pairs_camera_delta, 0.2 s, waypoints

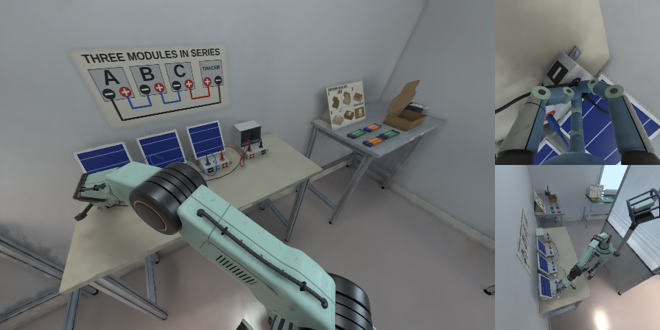R -580 124 677, -55 23 80, -48 -88 -8, 0, tips 0 -1 138, 11 3 143, -10 4 143. Base. Camera 1443, 0 -77 -63

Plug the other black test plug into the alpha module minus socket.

position x=+1 y=+0 z=+0 rotation rx=+0.3 ry=-0.2 rz=-0.3 grip=+5 thumb thumb_x=+0 thumb_y=-19 thumb_z=+7 index index_x=+4 index_y=+5 index_z=-1 middle middle_x=-4 middle_y=+4 middle_z=-1 | base forward=+0 left=+0 turn_left=+0.0
